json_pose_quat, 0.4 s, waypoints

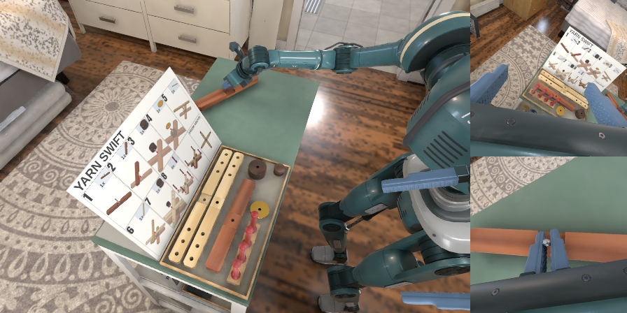R 579 -441 50, 49 -34 -80, -56 -83 1, 7. L 336 298 463, 86 -9 -50, 1 -98 20, 110. Base. Camera 523 433 777, 1 -60 -80, -100 -5 2
{"right": {"position": [0.579, -0.441, 0.050], "rotation": [0.095, 0.907, -0.280, 0.299], "gripper": 0.007}, "left": {"position": [0.336, 0.298, 0.463], "rotation": [0.086, 0.863, 0.057, 0.494], "gripper": 0.110}, "base": [0.000, 0.000, 0.000]}

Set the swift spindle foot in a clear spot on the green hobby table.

{"right": {"position": [0.555, -0.397, 0.036], "rotation": [0.132, 0.870, -0.379, 0.286], "gripper": 0.000}, "left": {"position": [0.335, 0.298, 0.463]}}
